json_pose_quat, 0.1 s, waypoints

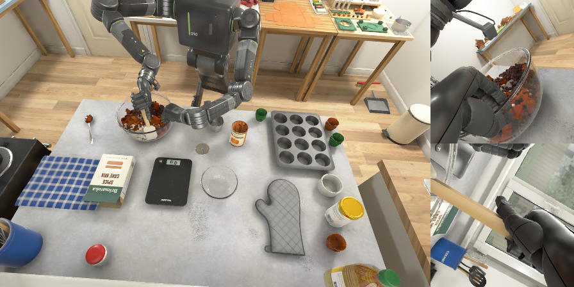R 627 -82 237, 86 -45 -24, 45 89 -5, 0, tips 64 98 76, 23 43 57, 5 44 53, -13 42 46, -29 39 44. L 496 19 103, -11 -40 -91, 23 88 -42, 0, tips 15 -39 123, 20 -55 125, 4 -49 124, -12 -48 122, -28 -50 109. Base. Camera 1067 416 865, -55 -17 -82, -35 94 4
{"right": {"position": [0.627, -0.082, 0.237], "rotation": [0.597, 0.169, 0.768, -0.162], "gripper": 0.000, "thumb": [0.064, 0.098, 0.076], "index": [0.023, 0.043, 0.057], "middle": [0.005, 0.044, 0.053], "ring": [-0.013, 0.042, 0.046], "little": [-0.029, 0.039, 0.044]}, "left": {"position": [0.496, 0.019, 0.103], "rotation": [0.029, -0.125, -0.969, 0.212], "gripper": 0.000, "thumb": [0.015, -0.039, 0.123], "index": [0.020, -0.055, 0.125], "middle": [0.004, -0.049, 0.124], "ring": [-0.012, -0.048, 0.122], "little": [-0.028, -0.050, 0.109]}, "base": [0.000, 0.000, 0.000]}

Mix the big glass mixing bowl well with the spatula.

{"right": {"position": [0.591, -0.111, 0.216], "rotation": [0.540, 0.111, 0.803, -0.227], "thumb": [0.064, 0.095, 0.079], "index": [0.023, 0.045, 0.056], "middle": [0.006, 0.047, 0.053], "ring": [-0.012, 0.043, 0.047], "little": [-0.028, 0.040, 0.043]}, "left": {"position": [0.497, 0.018, 0.104], "rotation": [0.029, -0.127, -0.968, 0.212], "gripper": 0.001, "thumb": [0.008, -0.067, 0.109], "index": [0.020, -0.038, 0.118], "middle": [0.005, -0.040, 0.119], "little": [-0.027, -0.050, 0.109]}}
